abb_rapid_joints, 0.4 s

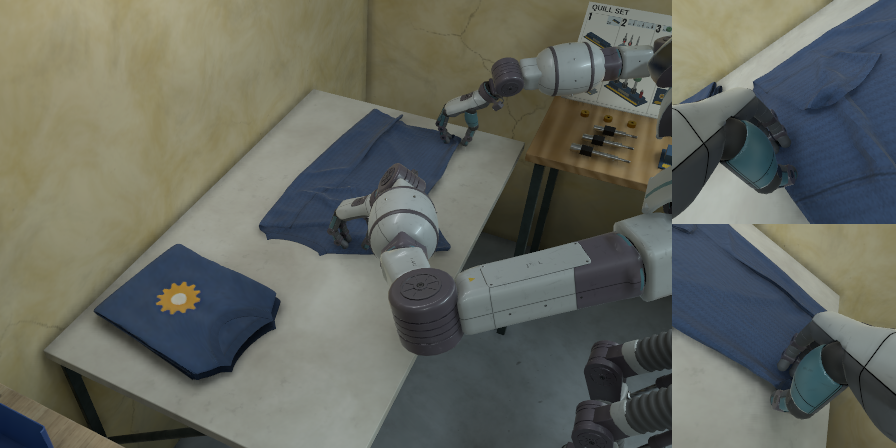R joints 61 75 -45 106 57 -48 29, 696 -472 821, 1 0 -100, 100 8 1, 32, tips 21 31 153, 30 84 155, 6 85 155. L joints 104 38 -93 104 39 -73 81, 777 75 821, 0 0 -100, -100 -9 0, 29, tips 21 -33 153, 30 -83 154, 6 -83 155. Torso joints 421. Base. Camera 253 1228 1989, 34 -67 -66, -90 -44 -1
T_ROB_R: MoveAbsJ [60.7,75.1,-44.8,106.2,56.8,-48.3,29.5], vmax, fine, tool0;
T_ROB_R: g_MoveTo 32.5;
T_ROB_R: Set_thumb [21.4,31.3,153.2];
T_ROB_R: Set_index [29.7,83.9,154.8];
T_ROB_R: Set_middle [5.9,84.5,154.6];
T_ROB_L: MoveAbsJ [103.8,37.6,-92.7,103.8,38.8,-73.0,81.5], vmax, fine, tool0;
T_ROB_L: g_MoveTo 29.0;
T_ROB_L: Set_thumb [21.4,-33.2,153.2];
T_ROB_L: Set_index [29.7,-82.6,154.5];
T_ROB_L: Set_middle [5.9,-82.7,154.6];
Set_torso [420.6];
Set_base [0.0,0.0,0.0];

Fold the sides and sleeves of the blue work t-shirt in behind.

T_ROB_R: MoveAbsJ [60.8,74.8,-44.9,105.9,57.0,-48.6,29.2], vmax, fine, tool0;
T_ROB_R: g_MoveTo 21.8;
T_ROB_R: Set_thumb [21.4,37.3,153.2];
T_ROB_R: Set_index [29.7,77.9,154.8];
T_ROB_R: Set_middle [5.9,79.4,154.6];
T_ROB_L: MoveAbsJ [103.7,37.5,-92.8,103.7,38.7,-72.9,81.5], vmax, fine, tool0;
T_ROB_L: g_MoveTo 27.7;
T_ROB_L: Set_thumb [21.4,-34.2,153.2];
T_ROB_L: Set_index [29.7,-82.9,154.2];
T_ROB_L: Set_middle [5.9,-82.9,154.7];
Set_base [0.1,0.0,0.0];
